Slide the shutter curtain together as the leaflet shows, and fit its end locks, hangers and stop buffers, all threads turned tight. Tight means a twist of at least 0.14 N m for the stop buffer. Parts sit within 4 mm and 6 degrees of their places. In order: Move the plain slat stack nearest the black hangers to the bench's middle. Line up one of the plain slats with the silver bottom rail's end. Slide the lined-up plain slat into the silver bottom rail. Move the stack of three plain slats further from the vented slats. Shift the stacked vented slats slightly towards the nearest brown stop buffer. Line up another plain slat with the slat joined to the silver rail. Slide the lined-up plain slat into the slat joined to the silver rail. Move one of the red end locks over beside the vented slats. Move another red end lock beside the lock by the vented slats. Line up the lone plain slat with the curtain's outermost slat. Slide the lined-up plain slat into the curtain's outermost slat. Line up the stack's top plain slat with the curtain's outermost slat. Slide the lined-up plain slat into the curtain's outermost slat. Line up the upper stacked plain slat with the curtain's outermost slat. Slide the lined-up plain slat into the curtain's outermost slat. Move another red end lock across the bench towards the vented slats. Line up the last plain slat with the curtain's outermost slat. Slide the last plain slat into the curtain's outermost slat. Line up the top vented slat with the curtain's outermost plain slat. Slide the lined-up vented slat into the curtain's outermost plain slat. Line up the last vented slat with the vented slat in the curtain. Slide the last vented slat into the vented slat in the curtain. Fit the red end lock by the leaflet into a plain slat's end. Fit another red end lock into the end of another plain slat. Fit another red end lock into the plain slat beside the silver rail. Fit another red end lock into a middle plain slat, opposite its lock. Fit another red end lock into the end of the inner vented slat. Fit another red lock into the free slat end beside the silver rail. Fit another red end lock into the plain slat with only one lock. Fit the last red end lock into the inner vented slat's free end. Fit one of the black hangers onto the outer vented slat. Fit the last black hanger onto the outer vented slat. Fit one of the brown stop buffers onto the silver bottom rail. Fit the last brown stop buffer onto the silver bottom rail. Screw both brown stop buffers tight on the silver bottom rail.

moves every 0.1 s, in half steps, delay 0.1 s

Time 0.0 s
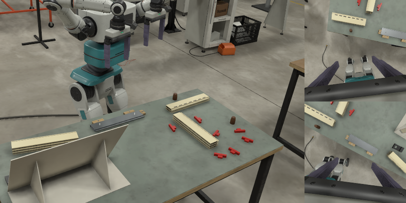C531 R473682644500600500441500419128e399614656 L518678711500600500442500419128e546624779

hold
R500494500 L500494500
R500480500e500482500 L500482500e500482500
R500468500e500464500 L500468500e500466500
R500466500e501460498 L500466500e502462501
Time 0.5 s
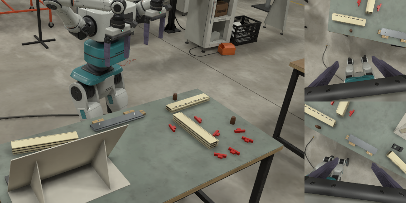C531 R474678644500600500441500419128e399611656 L518674711500600500442500419128e546620779

R500476500e501474498 L500476500e502474501
hold
hold
hold
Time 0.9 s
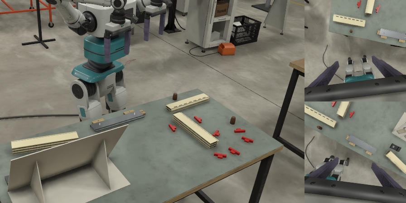C531 R474675644500600500441500419128e399607656 L518671711500600500442500419128e546617779

hold
hold
L520500529499498497500
L544500559496496494500
L561498580494496493500
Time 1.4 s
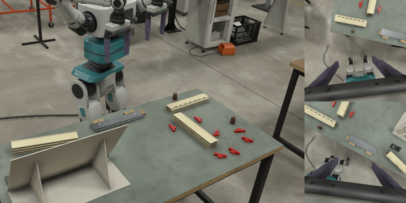C531 R473675643500600500441500419128e399607656 L522671717502600499443500418128e549617786

L569498592494494493500e532510606
L571500595495494491500e526514614
L571500597495494491500e518522613
L572500598497494492500e510530610
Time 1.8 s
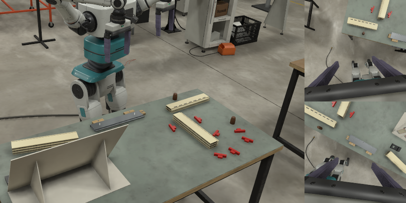C531 R474675644500600500441500419128e399607656 L537671737509599493446499416128e555621811

L572500598497494492500e503536606
L572500598498494490500e495540605
L572498598496494489500e488544600
L571498595498494490500e483546593
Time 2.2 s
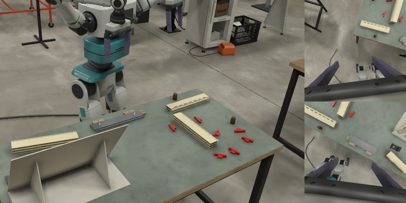C531 R474675644500600500441500419128e399607656 L551671756514599491449499414128e555628829

L568500589497494492500
L555500573499496493500
L540498553501496494500
L522498529
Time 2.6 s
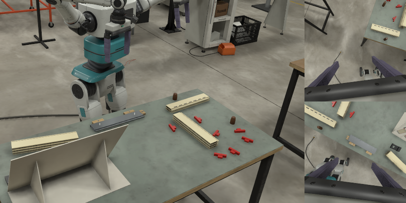C531 R474675644500600500441500419128e399607656 L565670775521597488453499412128e550639849

hold
R500500500
hold
R500496500
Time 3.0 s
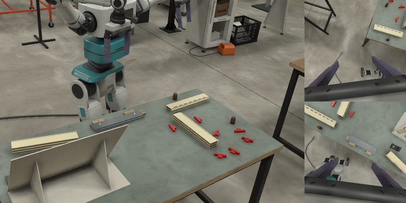C531 R474675644500600500441500419128e399607656 L566670776521597489453500412128e550640850

R500484500e500504496
R500472500e500508491
R500478500e501506494
hold
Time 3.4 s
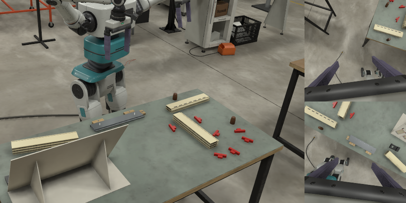C531 R474671644500600500442500419128e399608655 L566670776521597489453500412128e550640850

hold
hold
B499500497
B498500489
B495500477
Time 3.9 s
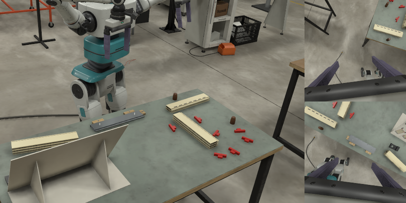C531 R473671644500600500441500419128e399608655 L566670775521597489453500412128e550640850

R496500498 L499500497 B492500465
B490500454
B488501444
B487501437
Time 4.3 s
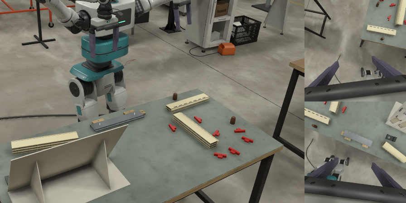C531 R451671643500600500430500428128e380609665 L563670760519597486441500419128e558640836

L500500500 B485501431
R498500502 B484501426
B484501424
L500500500498500500500 B484501424
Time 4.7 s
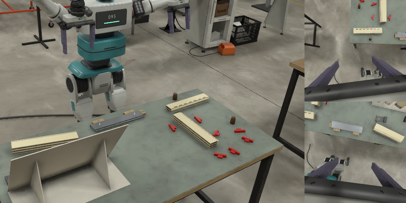C531 R419671649500600500416500446128e354609686 L553670738516597482425501434128e565640813

B485501426
B485501430
B486501436
B488501443
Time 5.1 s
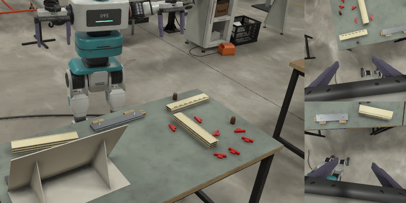C531 R390671661501600500406500465128e334609712 L540670720512597479412500452128e567640791

L500500502 B490501452
B492500463
R501500498 B495500474
R501500498 B497500486
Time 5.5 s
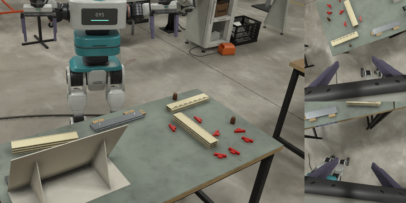C531 R375671671500600500403500476128e325609727 L531670711509597478407500463128e567640778

R503500497 L502500501 B503500493
B514500488
B528499474
L499504492 B541499460
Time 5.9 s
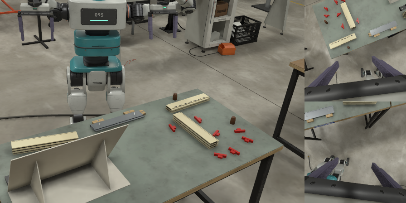C531 R371670668500600499402500481128e324608726 L529670702508597476406500467128e568640766

R498504494 B551498450
R499502498 B557497444
R498500501 L499500498 B560496441
B558497443
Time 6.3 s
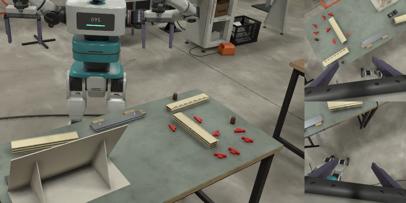C531 R357671655500600500400500497128e320609721 L518671662504597476401500483128e567640720

B552498449
B543498457
R502498503 B532499469
B518499482
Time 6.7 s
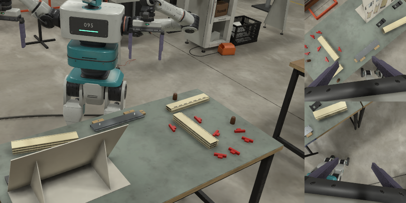C531 R344671647500600500400500509128e317609717 L505671634501597476400500495128e562640689

R504498502 L504498505 B506500497
B503500511
B507500523
B513500535
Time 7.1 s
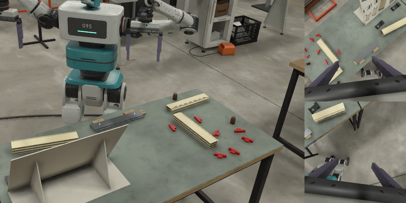C531 R345670642500600500400500508128e316608711 L506670632501597476400500494128e561640683

B519501546
R501502497 L502502499 B523501555
R503500498 B526502563
L503500501 B527502570
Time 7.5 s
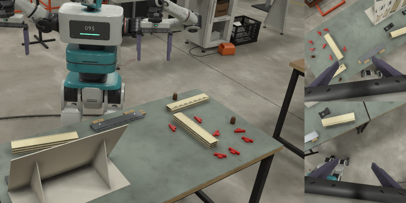C531 R361671619500600500400500492128e321608682 L522670635505597476402500478128e567640696

B529502574
B530502576
B530502576
R502500499 B528502573
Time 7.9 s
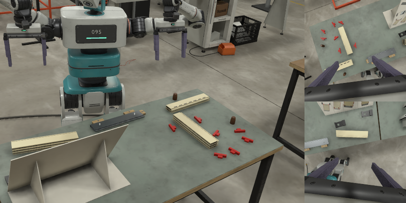C531 R389671592500600500405500469128e336608645 L542670645511597478410500456128e572640714

B526502568
B524502562
B521501555
R498500500 B517500545
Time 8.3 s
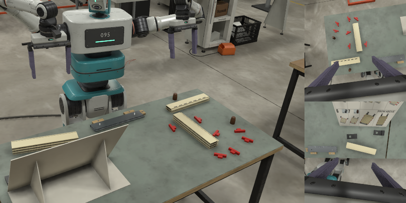C531 R415671577500600500412500453128e351608623 L556670655514597480419500441128e573640727

L498500500 B513500533
B509500521
L498500500 B504500510
R496500502 L498500498
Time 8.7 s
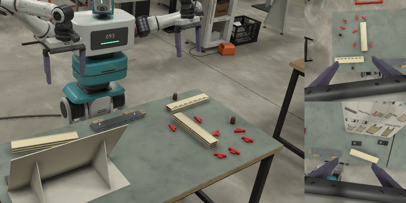C531 R428671571500600500416500445128e362608608 L562671661516597482425500434128e573640736

hold
hold
R502500498
hold
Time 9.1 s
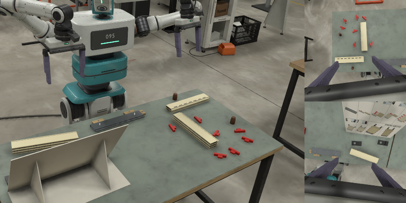C531 R427671571500600500416500445128e362608608 L561670661516597482425500434128e573640736

hold
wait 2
R496500498500502500500
R490500497500504500500
R482500495498508498500
